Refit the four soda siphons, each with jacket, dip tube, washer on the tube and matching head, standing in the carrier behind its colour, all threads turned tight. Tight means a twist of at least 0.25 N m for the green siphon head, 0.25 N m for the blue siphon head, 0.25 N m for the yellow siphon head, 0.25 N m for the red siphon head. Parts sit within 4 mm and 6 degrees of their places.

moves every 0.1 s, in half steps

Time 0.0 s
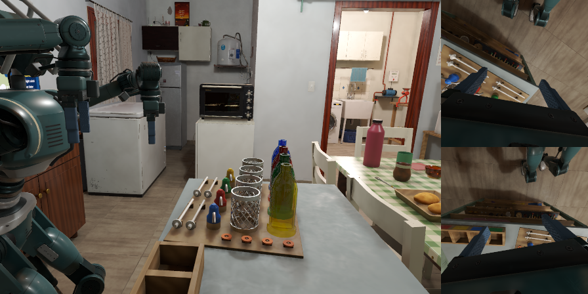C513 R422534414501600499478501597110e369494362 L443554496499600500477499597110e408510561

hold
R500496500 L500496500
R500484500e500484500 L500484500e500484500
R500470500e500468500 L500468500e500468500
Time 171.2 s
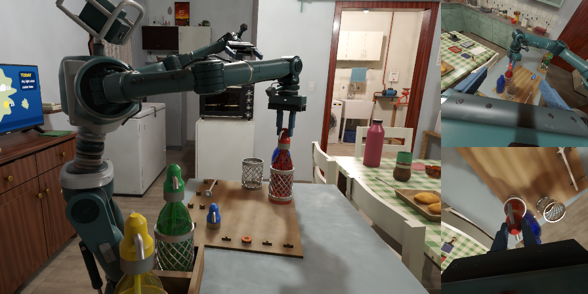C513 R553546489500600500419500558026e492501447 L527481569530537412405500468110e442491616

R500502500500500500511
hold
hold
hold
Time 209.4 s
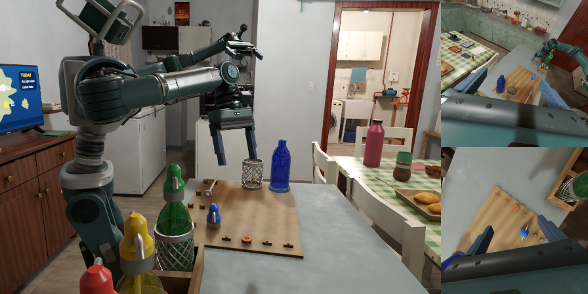C513 R513552432519595476422500438093e446511398 L527482569530538412405500468110e442491616

R528524614510494507500
R526526615511494506500e581478544
R527526616511496506500e581478552
R528524614510496507500e583482561
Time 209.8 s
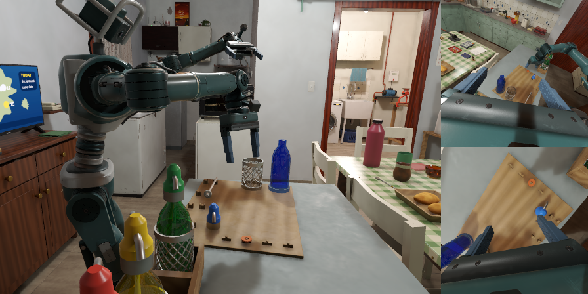C513 R518557454515597483424500435093e465507408 L528481569530537412405500468110e442491616

R527524616511494510500e578490566
R527524616511494508500e573494572
R527524616510496507500e569496579
R526524615510496507500
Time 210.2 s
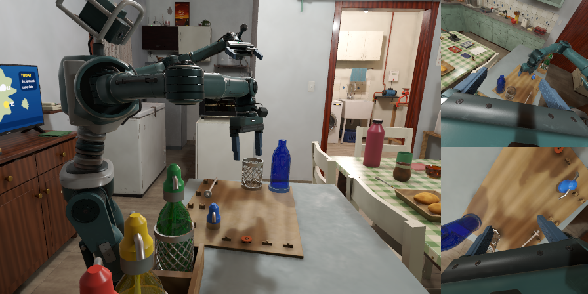C513 R524563483508599491426500433093e481505425 L527482569530538412405500468110e442491616

R528524614510494507500
R528524614510494507500
R525522608510496507500
R522518595509496505500
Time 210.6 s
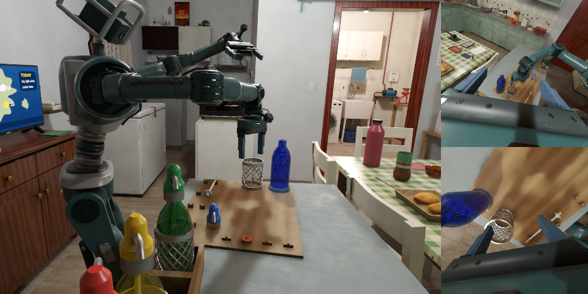C513 R530569508501600498429499430093e492508445 L528482569530538412405500468110e442491616

R517514567505498503500
R511508540504498502500
R506502519
hold
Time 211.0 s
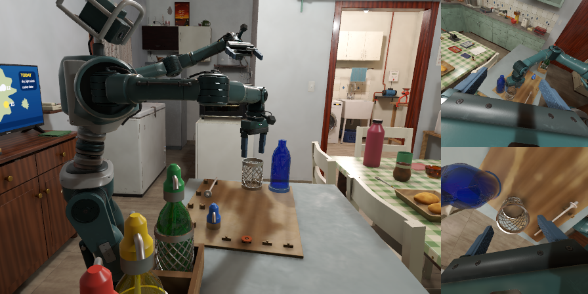C513 R532571519499600501430500429093e495509454 L527482569530538412405500468110e442491616

R500500500
hold
hold
R500510500
R501522503
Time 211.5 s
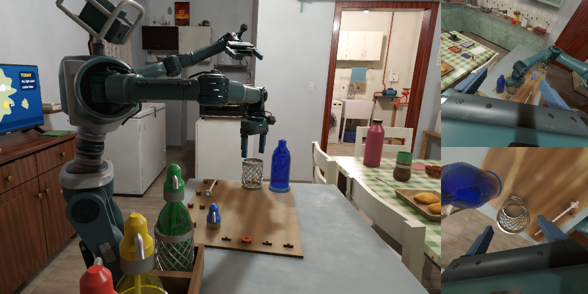C513 R532571519499600501430500429093e495510454 L527482569530537412405500468110e442491616

R503532504
R503534504
R501526503
R500514500500500500478
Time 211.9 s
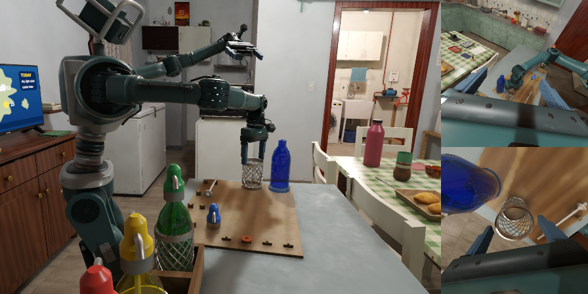C513 R533578520499600501430500429093e495513456 L528482569530538412405500468110e442491616

R500506500
hold
hold
hold
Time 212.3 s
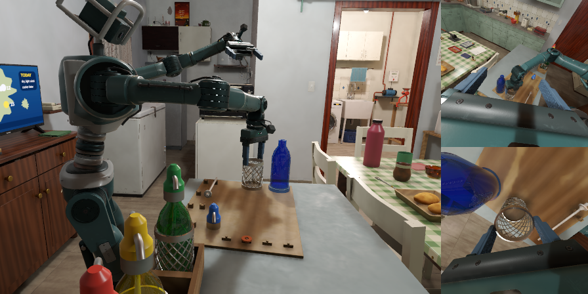C513 R533579520499600501430500429077e495513456 L527482569530537412405500468110e442491616

hold
R500498500500500500492
R500488500
R501472498
R503446499
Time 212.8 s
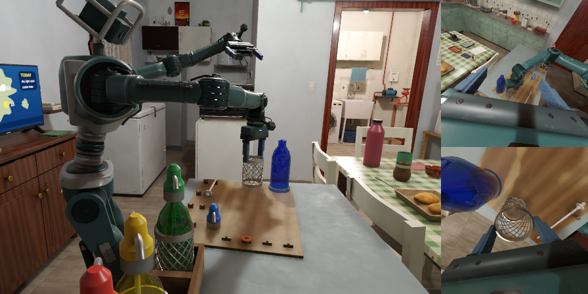C513 R533576520499600501430500429077e495512456 L528482569530537412405500468110e442491616

R504422500
R507402499e497448501
R511392497e497446505
R514386498
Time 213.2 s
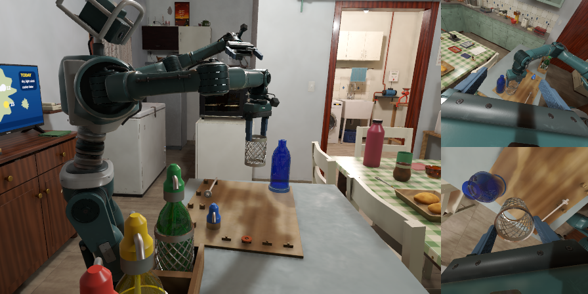C513 R535553519499600501430500429077e495502456 L527482569530537412405500468110e442491616

R514384498
R520388497
R527400496
R556434493
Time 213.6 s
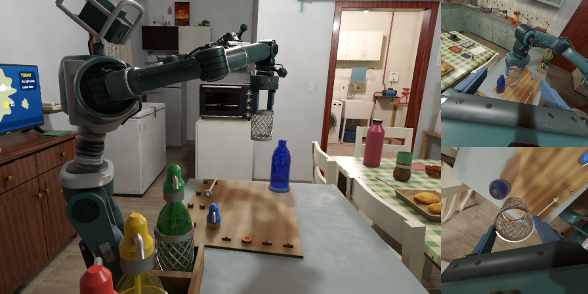C513 R540529519499600501430500429077e494492461 L527482569530537412405500468110e442491616

R581470488499500497500
R582494486
R566504490
R552506491
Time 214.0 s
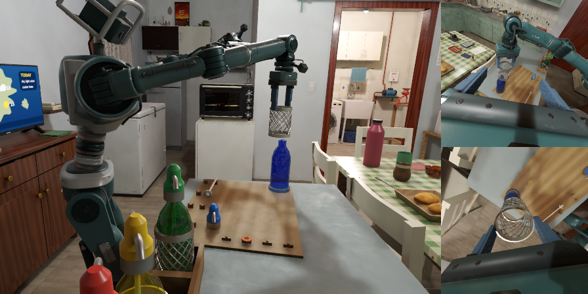C513 R555528516499600501430500429077e494491477 L528482569530538412405500468110e442491616

R528504494
R510502498
hold
hold
hold
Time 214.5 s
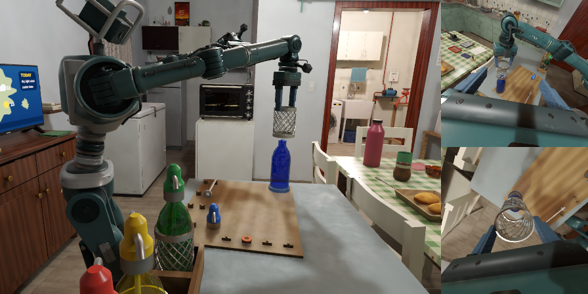C513 R558528516500600501430500428077e493491483 L527482569530538412405500468110e442491616

R500522500
R498546499
R499568497
R500578500
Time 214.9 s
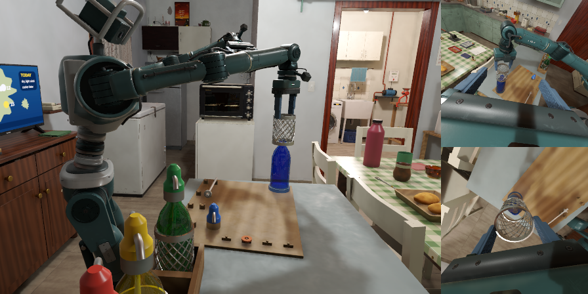C513 R558537516500600501430500429077e495495477 L527482569530537412405500468110e442491616

R499580502
R500576500
R501572498
R499576502
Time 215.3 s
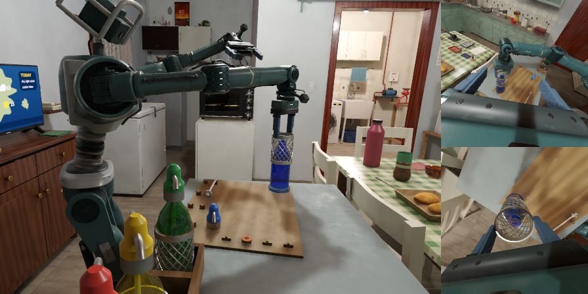C513 R558554516500600500430500429077e496503474 L527482569530538412405500468110e442491616

R499578502
R502578501
R501566503
R499552502
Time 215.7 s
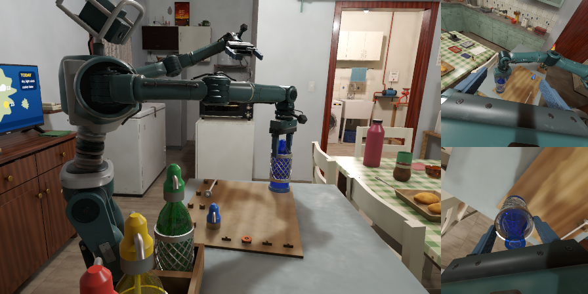C513 R558571516500600500430500429077e496511473 L528482569530538412405500468110e442491616

R499534502
R500518500
hold
hold
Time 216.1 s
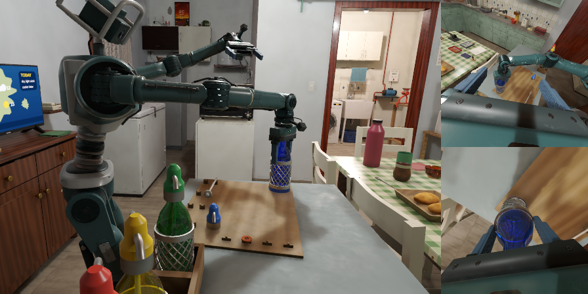C513 R558576516500600501430500429077e496514473 L527482569530538412405500468110e442491616

R499500502
hold
R500500500500500500517
hold
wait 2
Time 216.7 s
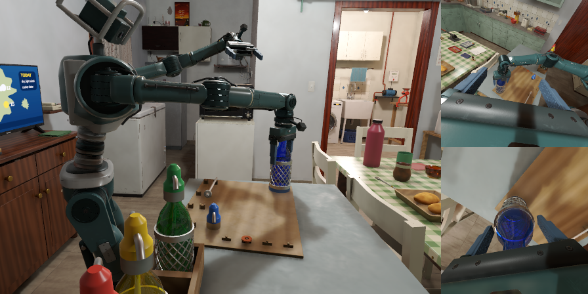C513 R558576516500600500430500429092e496514473 L527482569530537412405500468110e442491616

R500498500
R497480501
R492458503501504503500
R472434510506514505500
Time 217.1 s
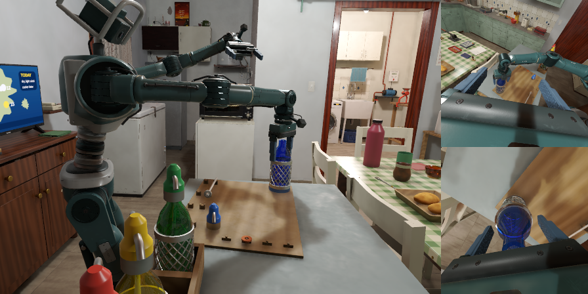C513 R557571516499600501429500429094e496512472 L528482569530537412405500468110e442491616

R452420518510522507500
R438424515511528510500
R430442509512530511500
R426472495515532510500e484486417
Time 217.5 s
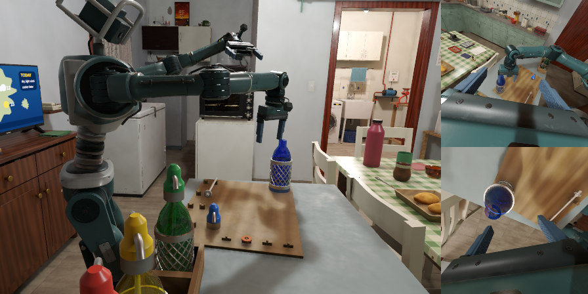C513 R544556519494599510417501444094e496505460 L527482569530537412405500468110e442491616

R423500480515532510460e476500404
R419530465515532510460e470522398
R419550456518532509460e459530393
R419562448519532507460e447534389
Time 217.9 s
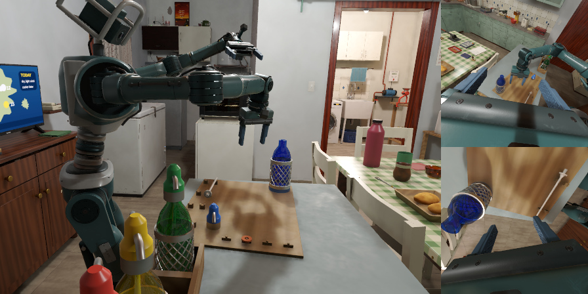C513 R530559513492597521407501463076e489508438 L527482569530537412405500468110e442491616

R418564446517530507460
R420564447518530505460
R421562448518532505500
R421562448516532504500
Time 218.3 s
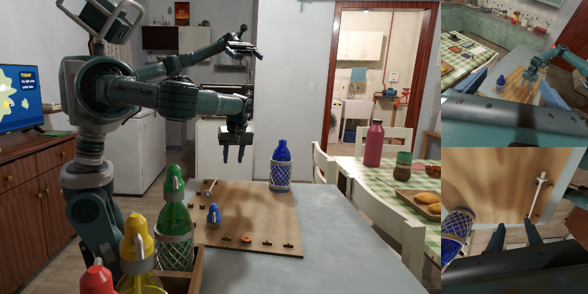C513 R510574500497593537401500490035e474514416 L527482569530537412405500468110e442491616

R423560449517530502500
R429554454516528499500
R438548459514526498500
R455534470509518500500
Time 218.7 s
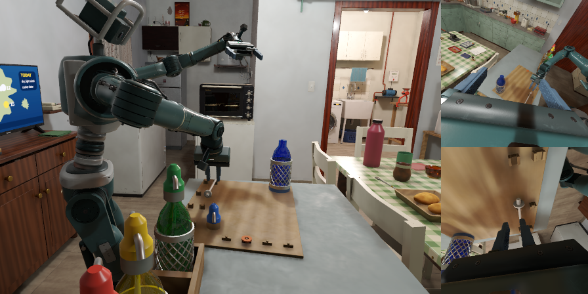C513 R495586489506588548401500512022e455514402 L527482569530537412405500468110e442491616

R473520482506510501500
R489512492
hold
hold
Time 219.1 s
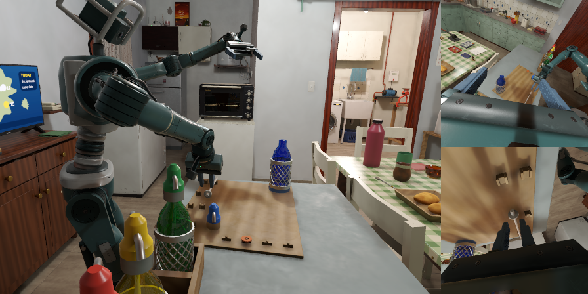C513 R491589487508586550401500516022e451513400 L527482569530537412405500468110e442491616

hold
hold
R500510496500502500500
R499520493
R499532493
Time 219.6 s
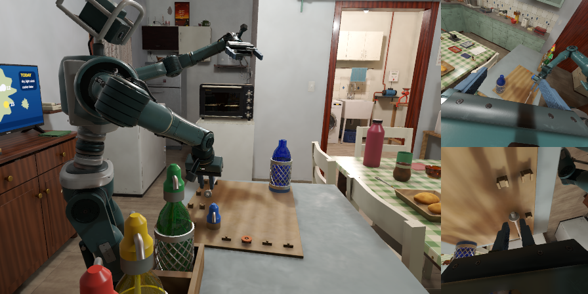C513 R491591486508586550401500517022e451514400 L527482569530537412405500468110e442491616

R500538496501502498500
R502532501
R499526506500500500500
R501516507
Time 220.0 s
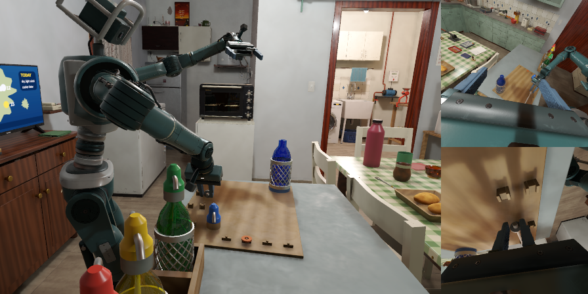C513 R491599486509586550402500518022e454516401 L527482569530538412405500468110e442491616

R502510505500500500478
hold
hold
hold
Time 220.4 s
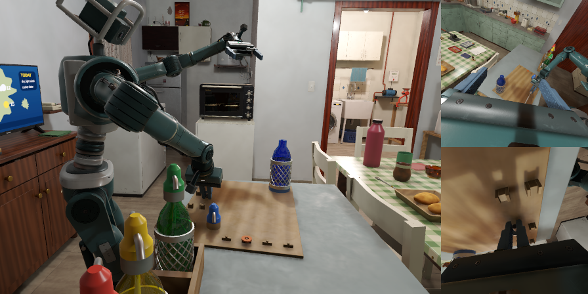C513 R492600487509586550402500518009e455516402 L527482569530537412405500468110e442491616

R500496500
R500480500
R504462500496494500500
R520440506483478502500
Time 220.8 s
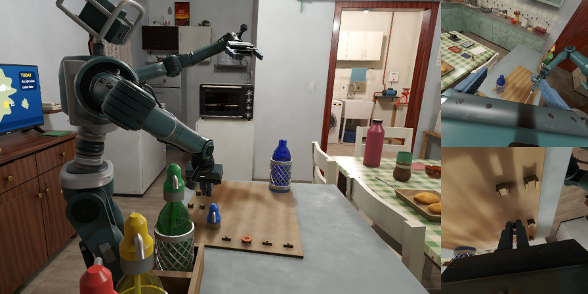C513 R492596487508587549401500516008e454515401 L527482569530537412405500468110e442491616

R536422512470460502500
R550412517460444499500e586492552
R559410517454434494500
R566406516450432487500
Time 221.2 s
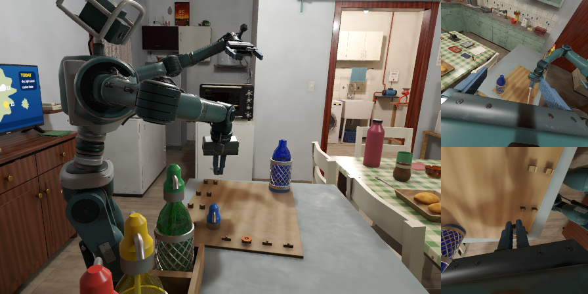C513 R502577490495597524403501477008e470513412 L528482569530538412405500468110e442491616

R568406517451432481500
R573402520455432474500
R575402521459432470500
R577404522464434465500e535444563
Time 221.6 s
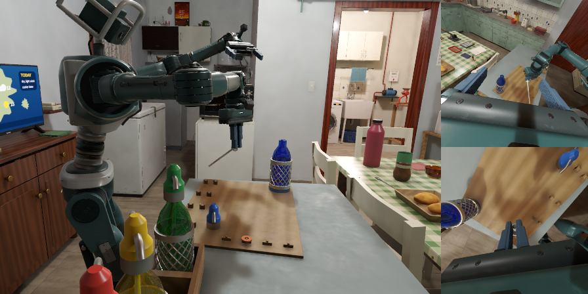C513 R517555495510599491427501431008e485505430 L528482569530538412405500468110e442491616

R579402526468434461500
R579400530473432457500
R578400532478432455500
R578398536487432452500
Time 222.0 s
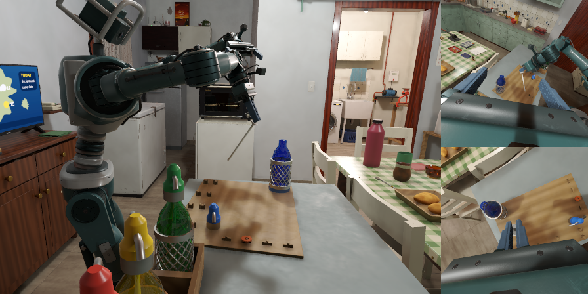C513 R534533501548587486471500404008e487495438 L527482569530537412405500468110e442491616

R578400541494432452500
R581402544500432448500
R580410546505434451500e483504468
R570430543508444459500e487510473
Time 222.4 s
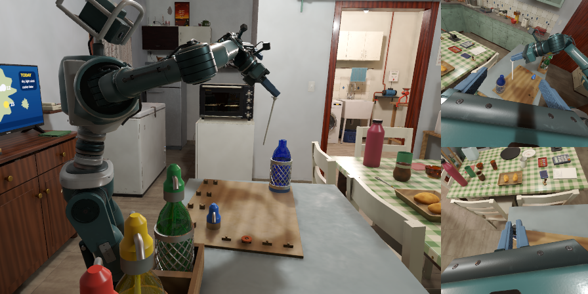C513 R549514510574566512515500401008e485493433 L527482569530537412405500468110e442491616

R554454535511458470500e493514483
R530478520508476484500
hold
hold
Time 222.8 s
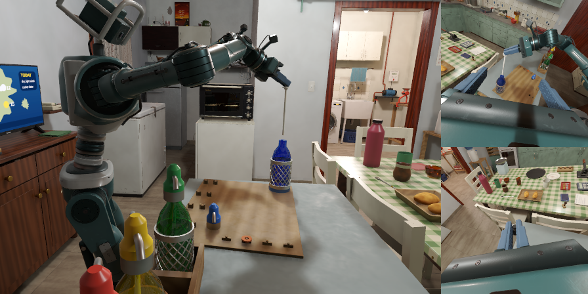C513 R559505516579550535540500408008e484495431 L528482569530537412405500468110e442491616

R500502500
hold
hold
hold
hold
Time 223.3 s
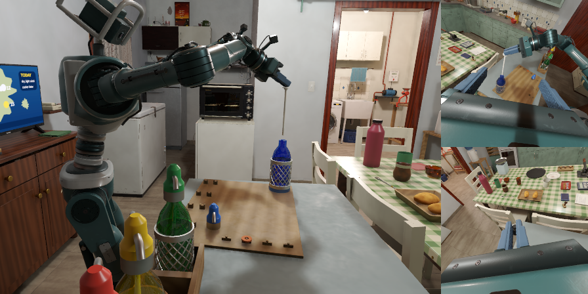C513 R559505516579550535540501408008e484495431 L527482569530537412405500468110e442491616

R500506500
R500512500
R500520500
R498530499
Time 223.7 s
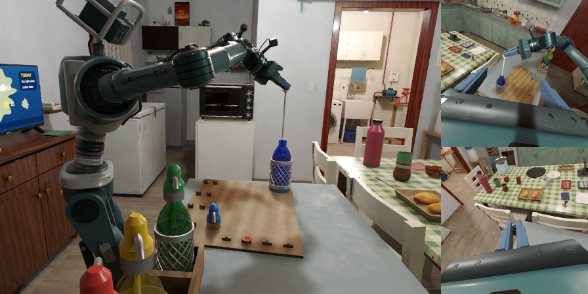C513 R559509516579550535540501408008e484496431 L527482569530537412405500468110e442491616

R498546499
R500560500
R500576500
R500590500
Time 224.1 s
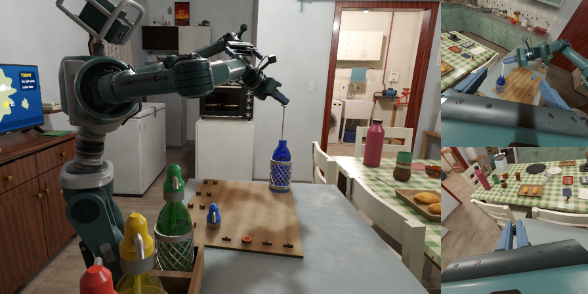C513 R559523516579550535540500408008e484501429 L527482569530537412405500468110e442491616

R500596500e502534496
R500598500e500530496
R500588500
R500578500
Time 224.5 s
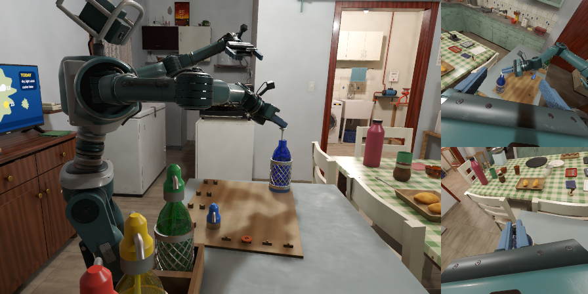C513 R559543516579550535540500408008e485509429 L528482569530538412405500468110e442491616

R500556500
R500540500
R500524500
R500514500
